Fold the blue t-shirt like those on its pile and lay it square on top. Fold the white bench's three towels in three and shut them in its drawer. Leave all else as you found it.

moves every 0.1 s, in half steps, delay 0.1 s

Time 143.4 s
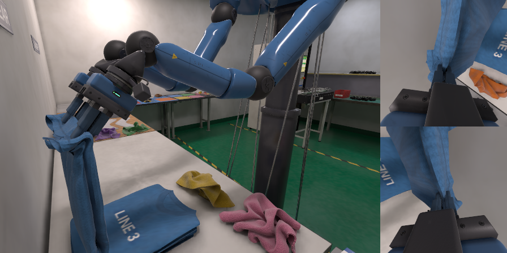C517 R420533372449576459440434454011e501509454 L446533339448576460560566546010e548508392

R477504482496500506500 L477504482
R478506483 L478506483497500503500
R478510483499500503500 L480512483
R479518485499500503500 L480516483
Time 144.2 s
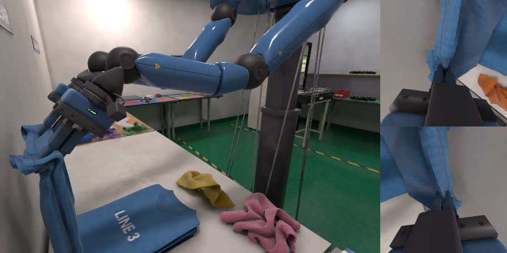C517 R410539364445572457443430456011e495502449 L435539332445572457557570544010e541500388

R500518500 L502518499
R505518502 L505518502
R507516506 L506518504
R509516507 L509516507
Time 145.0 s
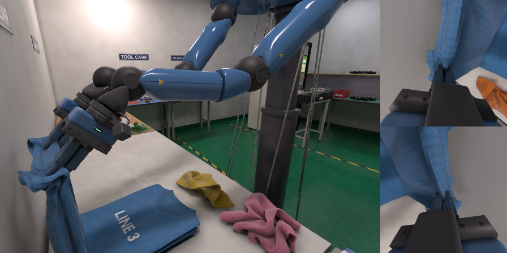C517 R411548365445571457444430456011e497504451 L437548333444571457556571543010e544503389

R522516517 L522516517
R524516520 L526516520501500497500
R526516521501500497500 L526518521
R527518523 L527518523
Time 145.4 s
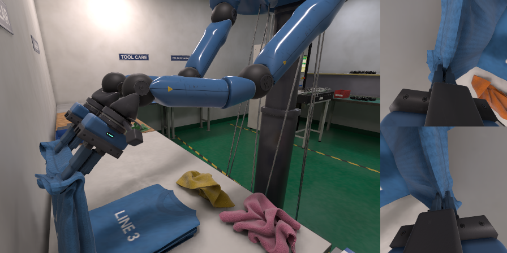C517 R416552369445571457444430456011e501510455 L442552336445571457556570544010e548508392

R527522523501502497500 L529522522501500497500
R529524522501502497500 L528524521
R528526521503500497500 L526526521503500497500
R529530522 L529530522503500497500
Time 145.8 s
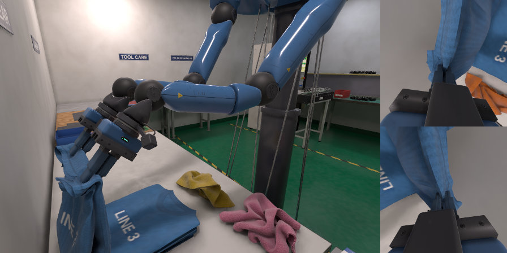C517 R422557374446573458442432456011e506515460 L448557341446573458557569544010e554514395

R529530522503500497500 L529530522503500497500
R530532524503500497500 L530532524503500497500
R530532524503500497500 L530532524503500497500
R528532525503500497500 L529532522
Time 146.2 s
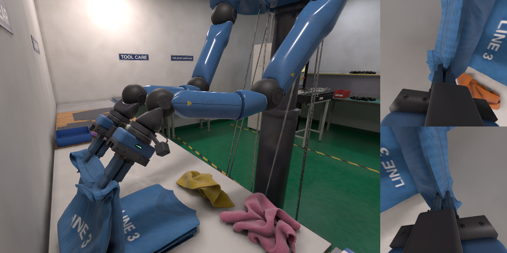C517 R429564379448575459441434454011e510520464 L454564346448575460559566546010e560518398

R527532523503500497500 L529530522502500495500
R529532522503500497500 L530534524
R530532524502500495500 L529532522503500497500
R530532524502502495500 L531534522503500497500
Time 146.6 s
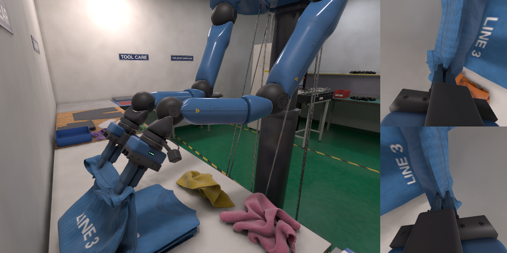C517 R435571384450578461439437452011e515523469 L461571351450577461561563547010e565522401

R530532524505502496500 L529534522504500494500
R529534522505500496500 L529532522
R527534523503500497500 L529532522503500497500
R527532523503500497500 L529534522504500494500
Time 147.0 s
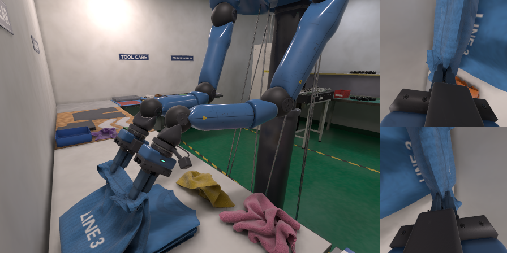C517 R442579389453580463437440451011e519526473 L467579356453580463563560549010e571525403

R527532523504500494500 L527532523504500494500
R526532521 L526532521503500497500
R526532520503500497500 L526532520503500497500
R523530518503500497500 L525530518502500495500
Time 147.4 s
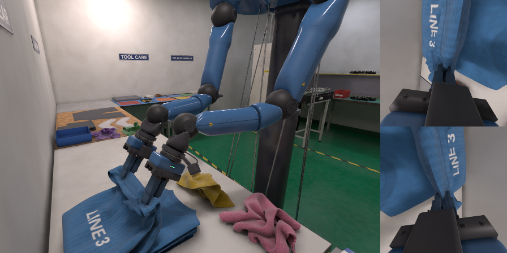C517 R448587394456583465435444449011e522528477 L473586361455582465565557551010e575527405

R523528518503500497500 L525528518502500495500
R523528518503500497500 L523528518503500497500
R523528518504500494500 L521528519503500497500
R523528518 L522528517503500497500
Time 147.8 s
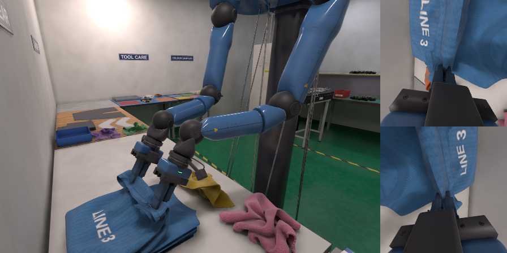C517 R453593398458584467434446448011e525529480 L479593365458584467567554552010e579528407

R520526517503502497500 L520528516503500497500
R520524516503502497500 L520524516503500497500
R513516510 L513514510
hold
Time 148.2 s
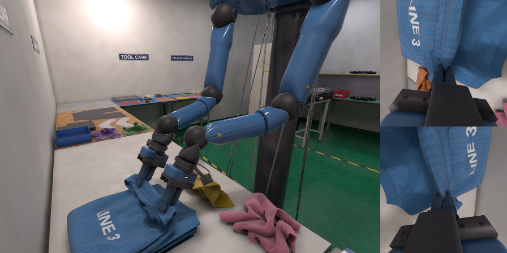C517 R458599401460586469432449447011e527530482 L483599369460586469568551553010e581529408

hold
hold
hold
hold
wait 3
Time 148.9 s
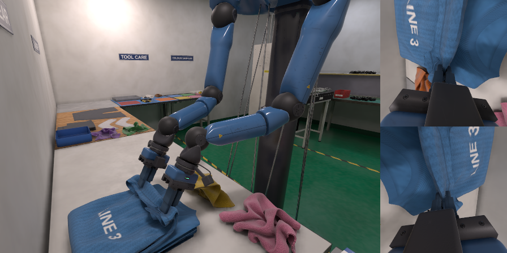C517 R458600402460586469432450447011e527530483 L484600369460586469568551553010e582529408

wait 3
R504502505503500497500 L506504504503500497500
R510506509504500494500 L512506508504500494500
R514508512504500494500 L513508510504500494500
R514508512506500493500 L514508512504500494500
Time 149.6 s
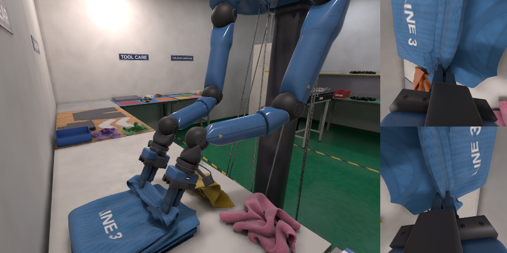C517 R459601402462588470431452446011e527530483 L485601370462588470569548554010e582529408

R513506510506500493500 L514506512506500493500
R513506510506500493500 L513506510506500493500
R514508512504500494500 L512508508504500494500
R514508512504500494500 L513508510504500494500
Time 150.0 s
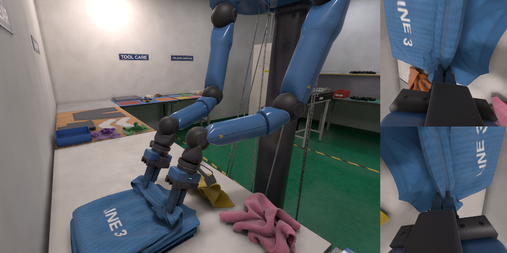C517 R462602405466590473429457444011e528530483 L487602372466590474571543555010e582530409

R514508512506500493500 L514508512504500494500
R513508510507500495500 L513506510504500494500
L509504505
R502500504501502497500 L503502501501500497505
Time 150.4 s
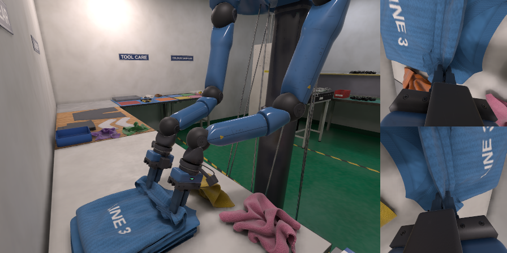C517 R465604407470592477427462443011e528530483 L490604374469592476573539556009e583530409

R501500502
hold
hold
hold
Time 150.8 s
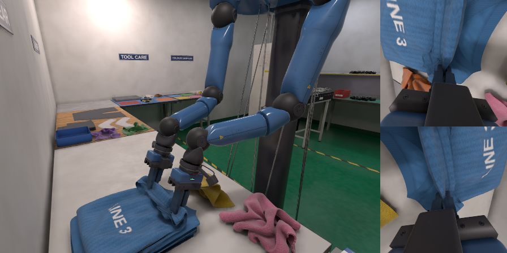C517 R465604407471593477427463443011e528530483 L490604374470593477573538556009e582530409

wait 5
R501496502503500497510 L503496501503500497510
R501494502504500494526 L503494501506500493528
R501494502506500493500 L500494500506500493500
R500496500506500493539 L500494500506500493539
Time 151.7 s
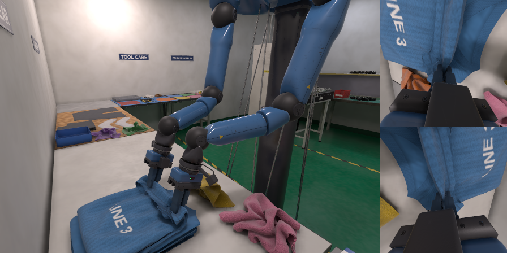C517 R465604407473594478426465443017e527530483 L491604375472594479574535557018e582529408

R502494499506500493500 L501496502506500493500
R503494501506500493530 L501496502506500493529
R500492500506500493500 L500494500506500493500
R500494500506500493524 L500492500505500491523
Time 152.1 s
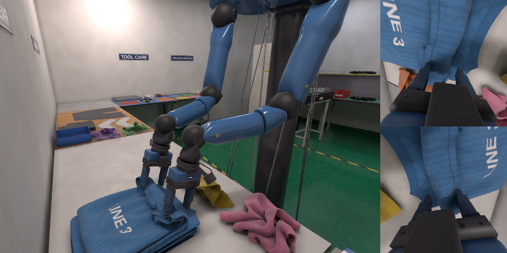C517 R466603407478596482424471441070e525529480 L491603375477596483576529559071e579528407

R500494500506500493500 L503494501505500491500
R500494500506500493500 L501494502506500493500
hold
R501500502501500497500
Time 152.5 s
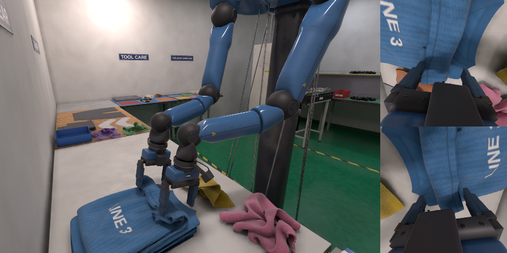C517 R465601407483598487423478440094e523528478 L491601375483598487577522560094e576527406

hold
hold
R500498500
hold
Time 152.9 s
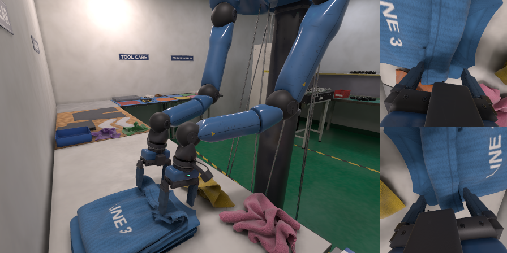C517 R466602407484598487423479440094e522528477 L491601375483598487577521560094e575527406

hold
hold
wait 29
R496490495500500500494 L496488495502500499494
R490478491502500499487 L489478489501500497488
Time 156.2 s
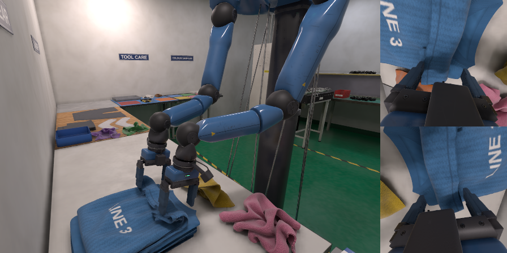C517 R465601407484598487423479440094e522528477 L491601375483598487577521560094e575527406

R486474488503500497500 L486474488501500497500
R487476490503500497491 L487476490503500497481
R487476490 L487476490
R487476490501500497500 L487476490502500499500
